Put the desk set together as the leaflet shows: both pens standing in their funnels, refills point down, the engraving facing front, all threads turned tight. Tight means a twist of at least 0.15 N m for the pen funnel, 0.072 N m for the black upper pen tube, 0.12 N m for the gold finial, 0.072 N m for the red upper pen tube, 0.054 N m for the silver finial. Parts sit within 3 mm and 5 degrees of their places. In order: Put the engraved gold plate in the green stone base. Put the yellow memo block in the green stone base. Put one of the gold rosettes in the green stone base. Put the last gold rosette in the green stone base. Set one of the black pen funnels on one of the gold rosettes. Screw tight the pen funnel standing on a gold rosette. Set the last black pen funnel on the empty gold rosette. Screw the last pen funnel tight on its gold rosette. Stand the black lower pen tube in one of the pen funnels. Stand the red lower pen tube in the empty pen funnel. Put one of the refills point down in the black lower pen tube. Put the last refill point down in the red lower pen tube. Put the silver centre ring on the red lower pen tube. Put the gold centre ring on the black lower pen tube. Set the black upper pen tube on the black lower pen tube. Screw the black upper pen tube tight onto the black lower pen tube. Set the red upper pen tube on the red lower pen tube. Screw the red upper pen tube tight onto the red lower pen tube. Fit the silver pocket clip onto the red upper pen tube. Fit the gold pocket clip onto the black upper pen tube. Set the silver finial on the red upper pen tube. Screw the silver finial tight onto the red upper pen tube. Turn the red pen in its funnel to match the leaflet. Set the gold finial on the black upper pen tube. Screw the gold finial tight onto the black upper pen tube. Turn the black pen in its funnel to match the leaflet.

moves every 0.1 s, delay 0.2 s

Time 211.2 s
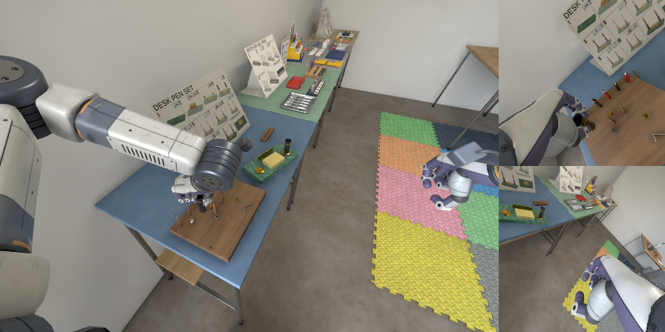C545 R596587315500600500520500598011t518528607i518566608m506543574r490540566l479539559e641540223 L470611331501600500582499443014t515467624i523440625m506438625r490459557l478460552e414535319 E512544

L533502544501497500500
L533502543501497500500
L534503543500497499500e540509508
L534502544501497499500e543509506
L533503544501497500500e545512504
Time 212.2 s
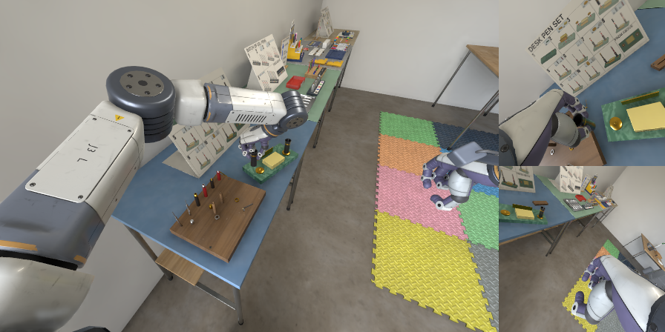C545 R596587314500600500520500598011t518528607i518566608m506543574r490540566l479539559e641540223 L506613378501600499589499454014t515467624i523440625m506438625r490457556l478458551e459544326 E512544

L503517505
L500510501
L499504500501500500500
hold
hold
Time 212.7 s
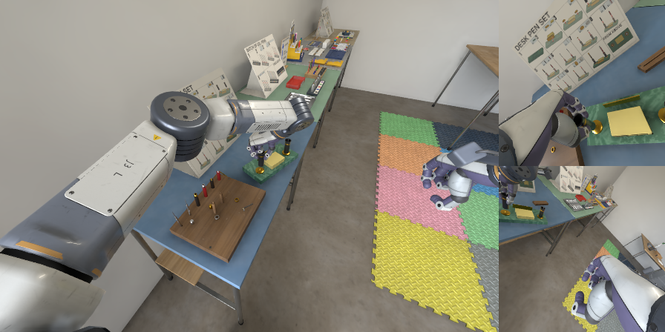C545 R596587314499600500520500598011t518528607i518566608m506543574r490540566l479539559e641540223 L511621385501600499589499455014t515467624i523440625m506438625r490457556l478458551e469553325 E512544

hold
hold
Lt500483495
hold
hold
L500504500501500502500
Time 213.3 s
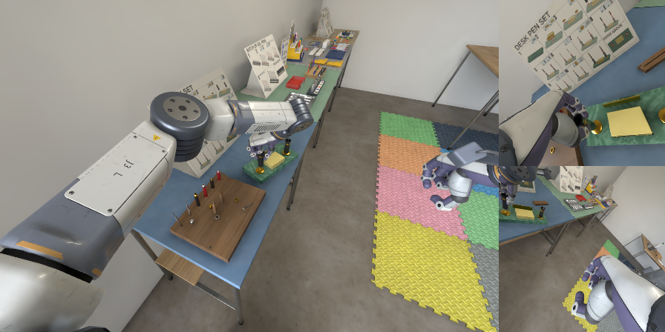C545 R596587314499600500520500598011t518528607i518566608m506543574r490540566l479539559e641540223 L511621385501600500589499455014t515467624i523440625m506438625r490457556l478458551e469553325 E512544

L500508500503500503500
L500509500
L500507500
L500505500
L500504500
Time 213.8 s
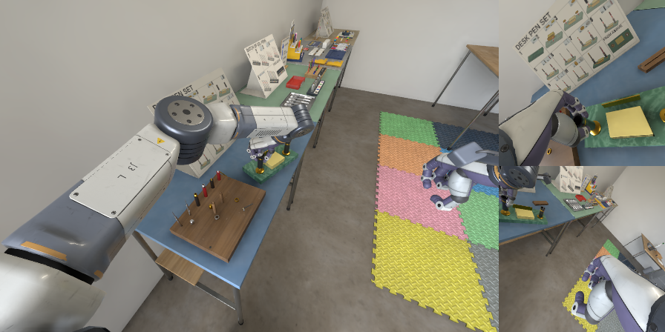C545 R596587314499600500520500598011t518528607i518566608m506543574r490540566l479539559e641540223 L511624385498600503589503455014t514467624i523440625m506437625r490457556l478458551e470555325 E512544

L500503500
L500503500
L500502500
L500502500
hold
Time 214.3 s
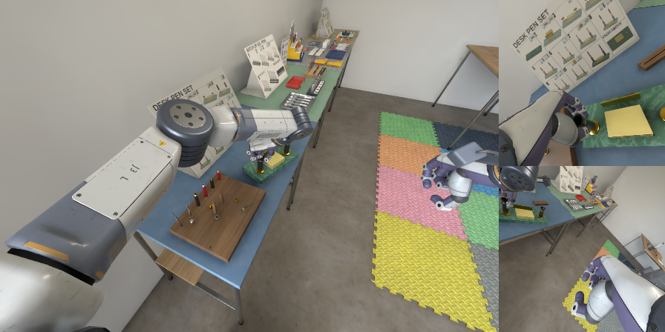C545 R596587314499600500520500598011t518528607i518566608m506543574r490540566l479539559e641540223 L511626385498600503589503455014t514467624i523440625m506437625r490457556l478458551e470556325 E512544

hold
Lt502483494
hold
L500499500500503500500
L500500500500521500500
L499500499500540500500
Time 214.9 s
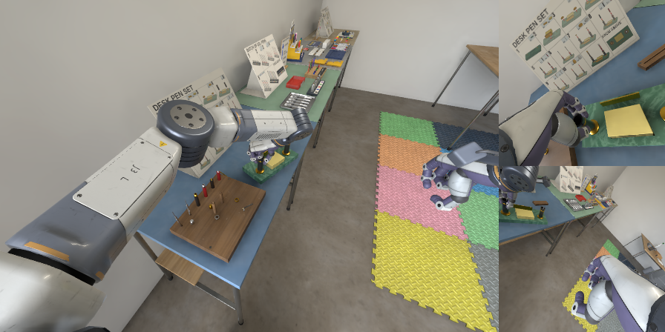C545 R596587314499600500520500598011t518528607i518566608m506543574r490540566l479539559e641540223 L511626385498600502589503454014t514467624i523440625m506437625r490457556l478458551e470556325 E512544

L498500498500549500500e450478507
L498500499500550500500
L499500499500550500500
L499500499500551500500e452491498
L498500499500551499500
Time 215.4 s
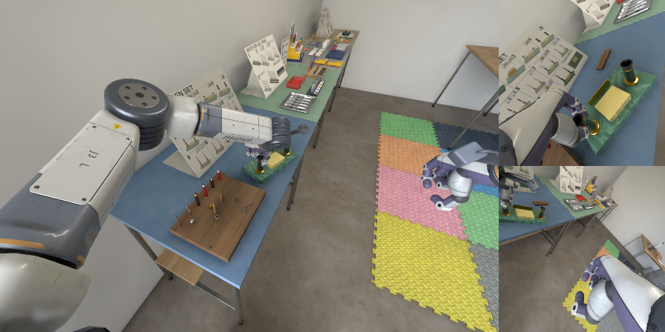C545 R596587314499600500520500598011t518528607i518566608m506543574r490540566l479539559e641540223 L511626385500600503524503403014t514467624i523440625m506437625r490457556l478458551e446547328 E512544

L498500500500549499500e462498495
L498500500500541499500e477495496
L499500501500532500500
L499499501500528500500
L499499501500527499500
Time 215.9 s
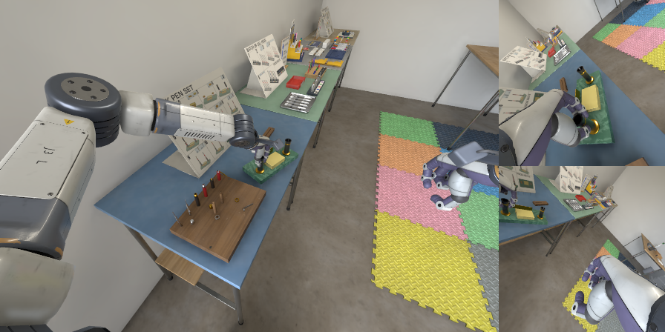C545 R596587314499600500520500598011t518528607i518566608m506543574r490540566l479539559e641540223 L510627384502600502446502416014t515467624i523439625m506437625r490457556l478458551e430545326 E512544

L499499501500527499500
L499499501500527499500e487536500
L499499501500527500500e491542498
L499499501500530500500e502545499
L499498502500536500500e514545498
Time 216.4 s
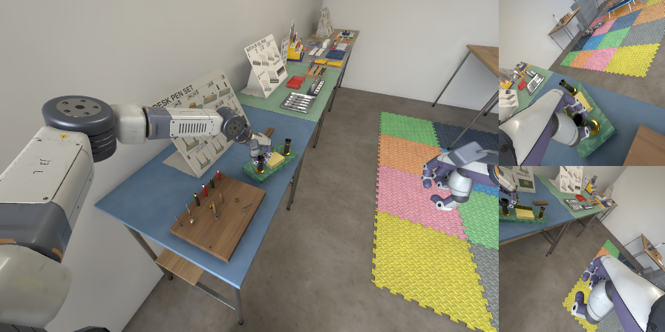C545 R596587314499600500520500598011t518528607i518566608m506543574r490540566l479539559e641540223 L510627384502600500412502452014t515467624i523439625m506437625r490457556l478458551e425559325 E512544

L499498502500539499500e528538500
L499499502500539499500
L499499501500537500500
L500499501501532500500t499488496i499507498m500506498
L500499501500519500500t500497499i500502499m500502499
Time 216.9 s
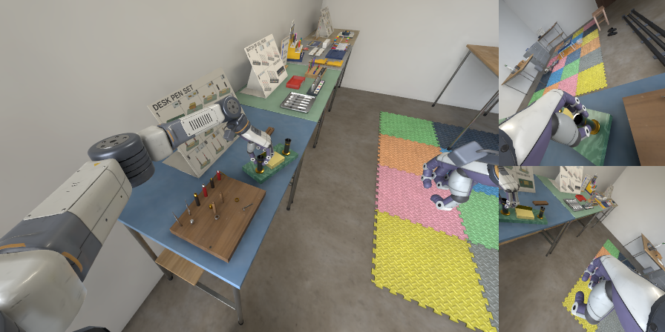C545 R596587314499600500520500598011t518528607i518566608m506543574r490540566l479539559e641540223 L509627384503600498401503511014t516467624i523439625m506438625r490457556l478458551e435573325 E512544

L500499500500506501500t500501500i500499500m500499500
L500499500t500503500i500497500m500497500
Lt500505500i500495500m500495500
L501499500502499502500t500504500
L501500501502495503500t500503500i500497500m500498500r500501501l500501501
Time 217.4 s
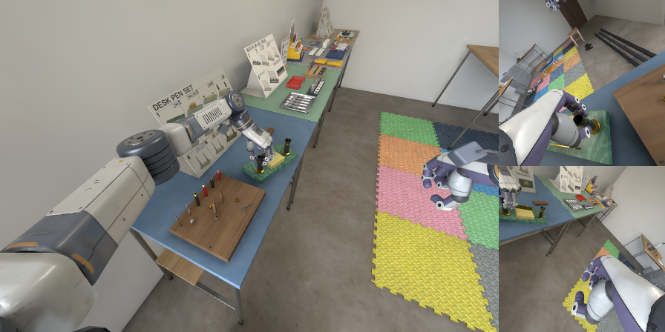C545 R596587314499600500520500598011t518528607i518566608m506543574r490540566l479539559e641540223 L509626384502600498406503533019t516469624i523436625m506435625r490457556l478458551e449572327 E512544

L500500501501482502500t499502500i500498500r500501502
L500500500501468501500r500502506l501502505
L499500498500461500500m501500500r500501504l501501504e450499494
L500500498500461499500r500503505l501501506
L501500499500461499500t500501500r500502503
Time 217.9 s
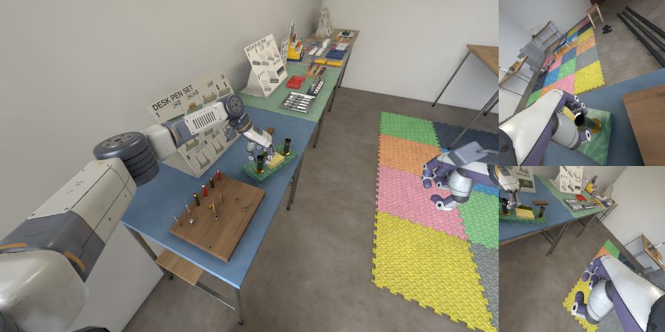C545 R596587314499600500520500598011t518528607i518566608m506543574r490540566l479539559e641540223 L509626385499600500400499493027t515474624i523432625m506432625r490459560l478460555e433572325 E512544

L502500499500462499500r500501503l500501504
L501500499500463500500l500500502
L500500499500464500500r500499502
L501500499500462500500
L502500500500460500500
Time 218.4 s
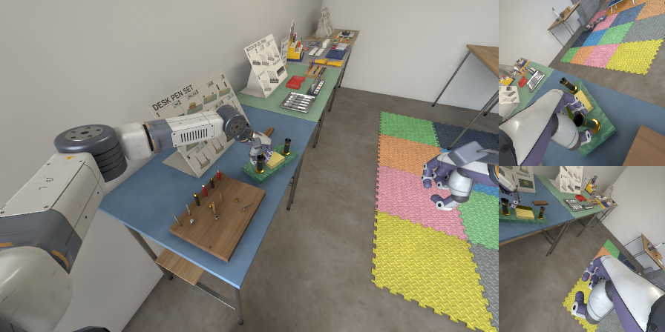C545 R596587314499600500520500598011t518528607i518566608m506543574r490540566l479539559e641540223 L510626384500600500428499431027t515474624i523432625m507432625r490461564l478461559e423566324 E512544

L502500500500457500500r500500501
L502500501500453500500
L502500501500448500500
L501501501500446501500
L501501501500446501500e552503503
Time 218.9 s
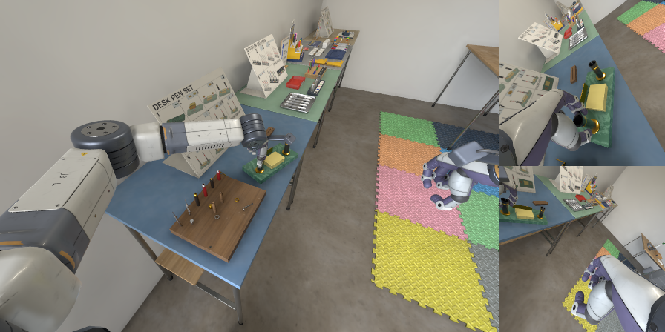C545 R596587314499600500520500598011t518528607i518566608m506543574r490540566l479539559e641540223 L511626384501600500503500400027t515474624i523432625m507432625r490460566l479461559e435567327 E512544

L501500500499445501500
L501500500499446501500
L501501499499452501500
L500501499499457501500
L500501499499465501500
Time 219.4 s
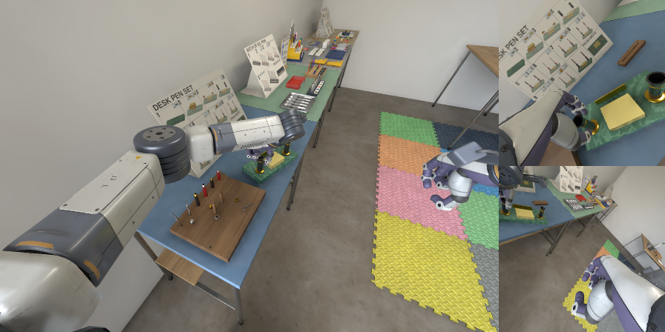C545 R596587314499600500520500598011t518528607i518566608m506543574r490540566l479539559e641540223 L511626385501600501584500446027t515474624i523432625m507432625r490460566l479461559e463570326 E512544

L500501499499480501500
hold
hold
hold
hold
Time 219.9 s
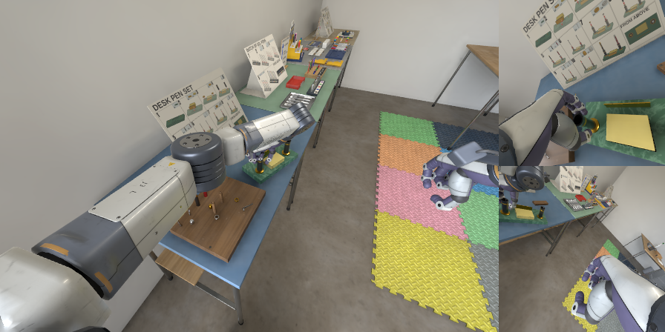C545 R596587314499600500520500598011t518528607i518566608m506543574r490540566l479539559e641540223 L511626385500600500597500476027t515474624i523432625m507432625r490460566l479461559e476570322 E512544

hold
hold
Lt500499500i500502500m500502500
L499501500500500499500t500491500i500504500m500505500
L499501500500501499500i500504500
Lt500497500i500504500m500505500
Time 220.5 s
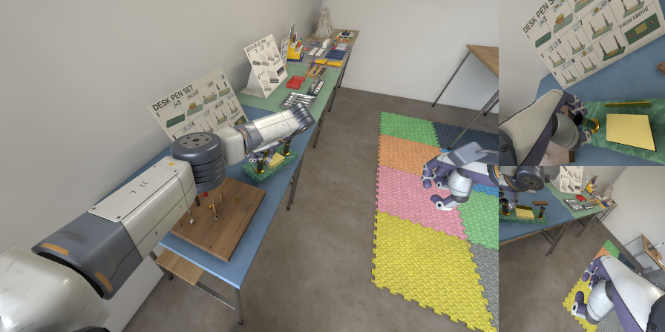C545 R596587314499600500520500598011t518528607i518566608m506543574r490540566l479539559e641540223 L511626385500600500597500476026t515474624i523433625m507433625r490460566l479461559e476570322 E512544

L500500500500501500500t500502500i500504500m500499500
L501500500500504500500i500504500
L501501500500518500500t500497500i500501500m500503499e476498508
L500501499500533500500t501489498i499504499m499507498r500499498l500500498
L499500499500543500500t501482495i499508497m499511496r500500497l501500497
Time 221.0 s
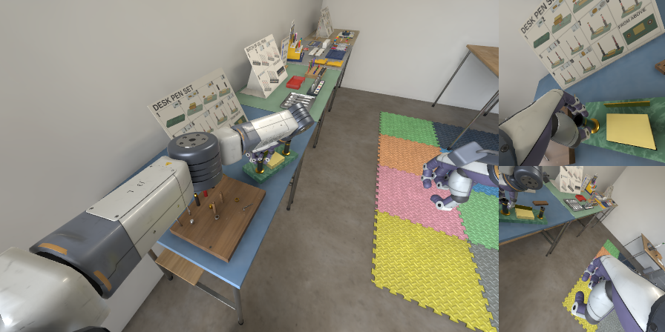C545 R596587314499600500520500598011t518528607i518566608m506543574r490540566l479539559e641540223 L511626385500600500595500469019t515470624i524438626m507434626r490460566l479461559e470570324 E512544

L500500499500549500500t500487496i499506498m499508497
L500500499500552499500t500486495i499507497r500500497l501499497e444493505
L499499499500554499500t500485495m500509497r500500497
L498499499500554499500t500483494i499507497m500510496l500500498
L498499500500554500500t499484494i499507498r500500497l500500498e452495494
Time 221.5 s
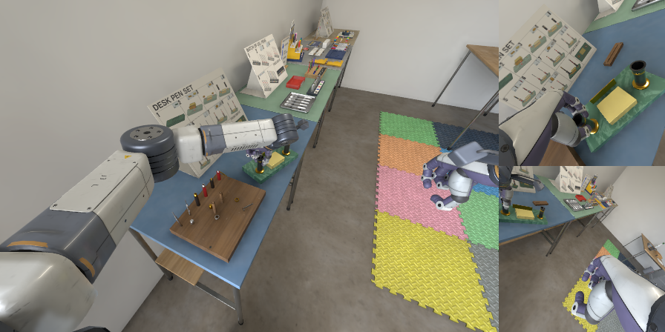C545 R596587314499600500520500598011t518528607i518566608m506543574r490540566l479539559e641540223 L511627384500600500539500408014t517467624i524439625m505437625r490460562l479460556e442568327 E512544

L498499500500553499500l500500498
L498499501500547499500t498484494r500499497l500499498e473493495
L498499501501543499500
L498499502501540499500
L498499502500536499500r499499499l500499498
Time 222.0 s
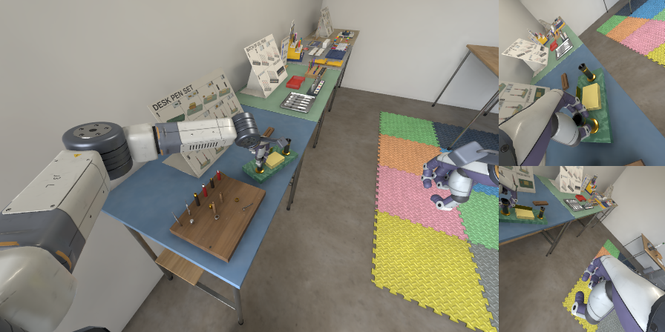C545 R596587314499600500520500598011t518528607i518566608m506543574r490540566l479539559e641540223 L510627384499600499448499415013t517466624i524439625m505437625r491460558l479459553e424565324 E512544

L499499502500535499500
L499499503500536500500
L499499503500538499500t497484494r500499499
L499499503500539499500
L499499503500538500500e538513504
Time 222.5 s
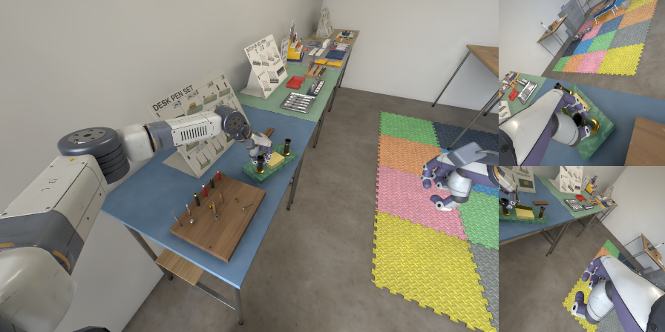C545 R596587314499600500520500598011t518528607i518566608m506543574r490540566l479539559e641540223 L510627384499600500408499461013t517466624i524440625m505437625r490459557l478458551e425569324 E512544

L500499503500538500500
L501499503499535500500t498488496i499505498m500508497r500499500
L501499502499521500500t499496499i500502500m500503499
Lt500501500i500499500m500499500r500501500
Lt500503500i500497500m500496500r500501500
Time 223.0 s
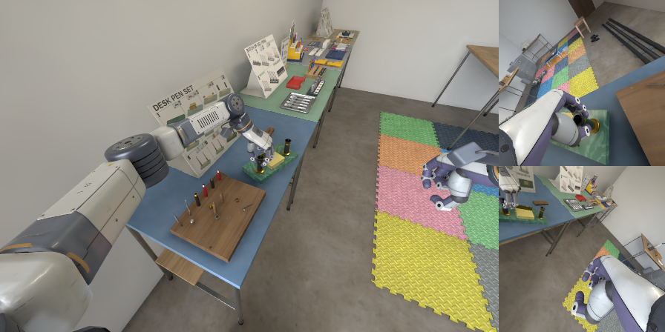C545 R596587315500600500520500598011t518528607i518566608m506543574r490540566l479539559e641540223 L509627385500600500406500533014t517467624i524440625m506437625r490458556l478458551e449573327 E512544

L500500501500496500500t499504500i500495500m500495500
L501500501500483500500m500496500
L500500500500469500500m500498500
L499499499499462500500t499502500i500498500r500500503l500501503e451503494
L500500498499461499500t499502500i499498500r500501504
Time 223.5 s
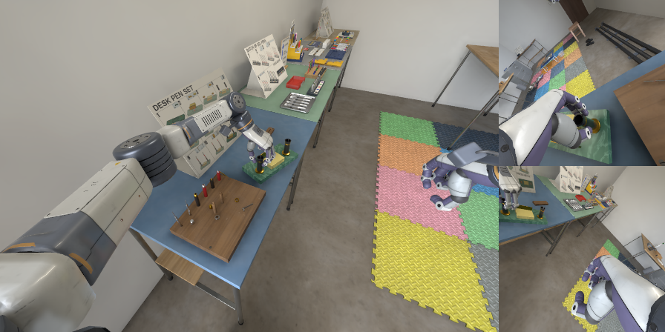C545 R596587314499600500520500598011t518528607i518566608m506543574r490540566l479539559e641540223 L509627385500600501402500519023t517471624i524434625m506432625r490458556l478458551e439575325 E512544

L501500499500461499500t499502500m501500500l501502506
L502500499500461499500t499502500r500501506l500501504
L501500499500462499500l500500503
L501500499500462500500r500500504l500500502e495504498
L501500499499460500500r500500502e503518497
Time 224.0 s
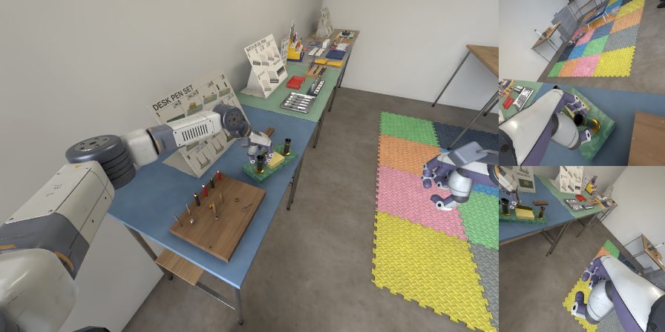C545 R596587314499600500520500598011t518528607i518566608m506543574r490540566l479539559e641540223 L510627384500600500413500450027t516474624i524432625m506432625r490460562l478460556e423571323 E512544

L501501500499456500500r500500502l500500502
L502500501500452500500l500500501
L502500501500449500500
L502500501500446501500l501501501
L501500501499445501500
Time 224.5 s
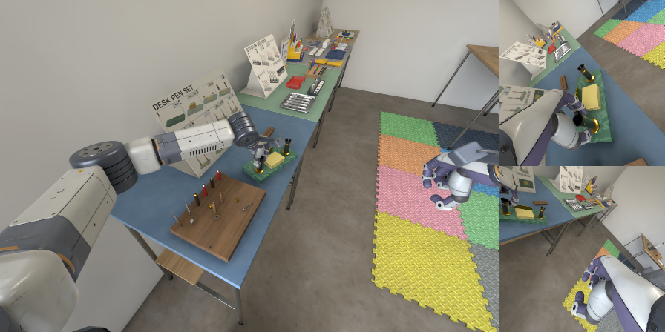C545 R596587314499600500520500598011t518528607i518566608m506543574r490540566l479539559e641540223 L510626384501600500476500403027t515474624i523432625m507432625r490460566l478460559e431577324 E512544

L501501501499444501500t500493500i500504500m500505500e556501503
L501501500499445501500t500491500
L501500500499446501500t500496500i500504500m500505500
L500500499499452501500t500497500i500504500m500501500
L500501499498458501500t500502500i500504500e556486492
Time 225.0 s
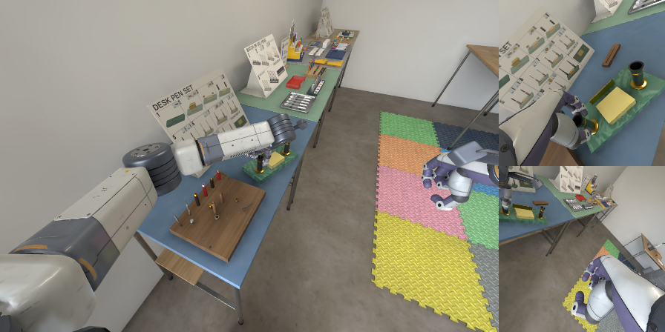C545 R596587314500600500520500598011t518528607i518566608m506543574r490540566l479539559e641540223 L511626385502600501569499428018t515468624i523436625m507435626r490460566l479461560e458579324 E512544

L500501498498468501500i500504500e545481492
L500500498499484501500t500495498i500501499m499506498r500500499
L501500498499503500500t501487496i499504498m499509496r500500497l500500498e496494503
L501500498499523500500t502480494i498507497m499512495e468500510
L500500498500536500500t501483494r500500497l501500497
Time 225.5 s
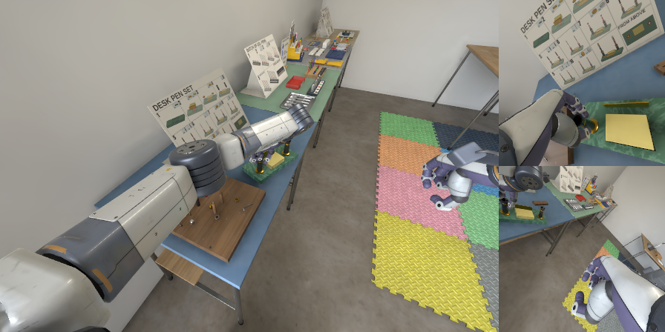C545 R596587314499600500520500598011t518528607i518566608m506543574r490540566l479539559e641540223 L510627386500600501596500474016t515468624i524439625m506435626r490460566l479461560e473573322 E512544

L499500498500544500500t501485495i499507498r500500497l501499497
L499500498500549500500t500485495e444499507
L499500498499553500500r500500497l500500498
L498500499499555500500t499485495r500500497l500500498
L498500499500555500500
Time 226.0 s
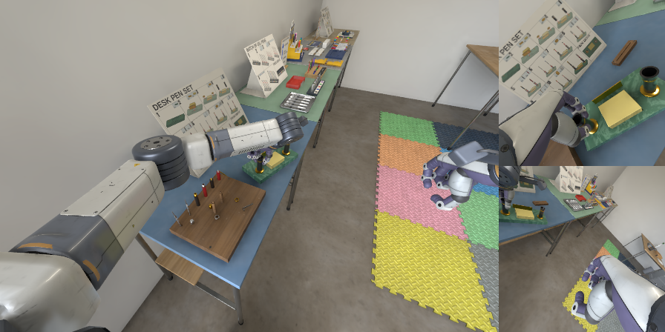C545 R596587314499600500520500598011t518528607i518566608m506543574r490540566l479539559e641540223 L511627385500600500552500415013t517466623i523440625m506435625r491460561l479460555e446574326 E512544

L498500500500554499500r500499497l500499498
L498500500500551499500
L498500501500547499500
L498500502500544499500t498485495r499499499l500499498e484495497
L498500502501541499500
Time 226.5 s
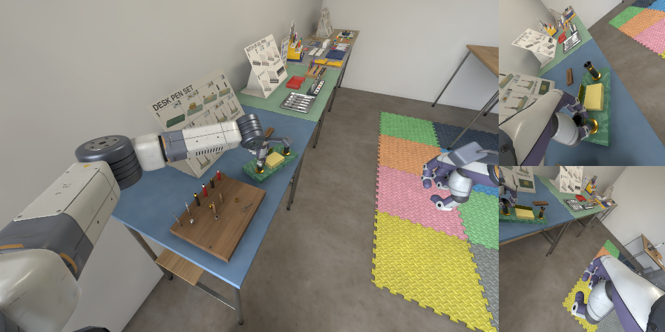C545 R596587314499600500520500598011t518528607i518566608m506543574r490540566l479539559e641540223 L510627384500600500458499409013t516466623i523440624m506436625r491459558l479460553e425573323 E512544

L498500502501539499500
L498500503500539499500r500499499
L499500504500540499500
L499500504500540499500
L500500504500539500500
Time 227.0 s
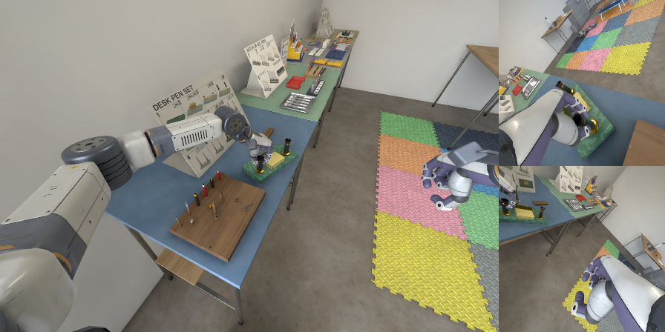C545 R596587315499600500520500598011t518528607i518566608m506543574r490540566l479539559e641540223 L510627384500600500407500463013t516466624i523441624m506436625r490458556l478459551e427575324 E512544

L500500504500539500500
L501500504500537499500
L501500503500525499500t497484494i499505498r500499499
L502500502500510500500
L502500502500502500500
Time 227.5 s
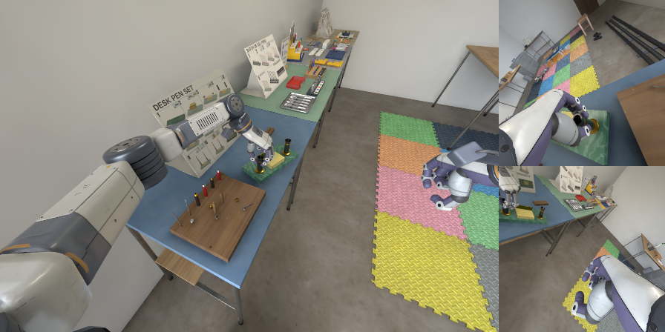C545 R596587315500600500520500598011t518528607i518566608m506543574r490540566l479539559e641540223 L509627385500600500403500526013t517466624i524441625m506436625r490458556l478459551e444575326 E512544

hold
L500501501500500500500t495484494
hold
hold
hold
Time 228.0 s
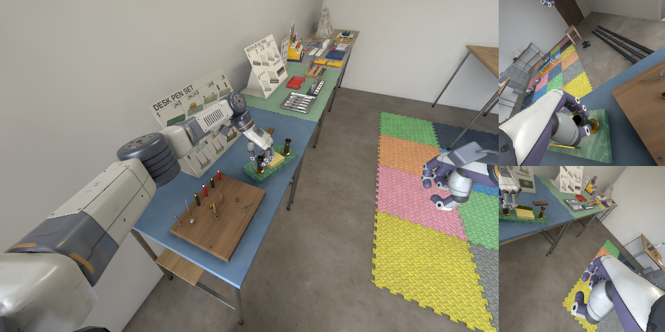C545 R596587315499600500520500598011t518528607i518566608m506543574r490540566l479539559e641540223 L509627384500600501406499535013t516466623i524441624m506436625r490457556l478459551e448574327 E512544

Lt497485494m500510496
Lt499493498i499502500m500505499
Lt500501500i500499500m499500500
Lt500502500i500498500m500498500
Lt500504500i500496500m500496500
Li500496500m500496500
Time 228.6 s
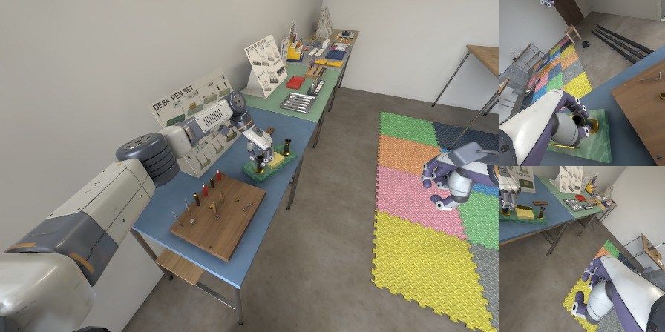C545 R596587315499600500520500598011t518528607i518566608m506543574r490540566l479539559e641540223 L509627384500600501406499535016t516468624i524440624m505434626r490457556l478459551e448574327 E512544

L501500501t500503500i500497500
Li500498500m500500499
Li500499500m500501500
Lt500502500i500499500r500502504l500500502
Lt500503500i500498500m501500500r500501503l500501503
Lt500503501i500498501r500502507l501502506
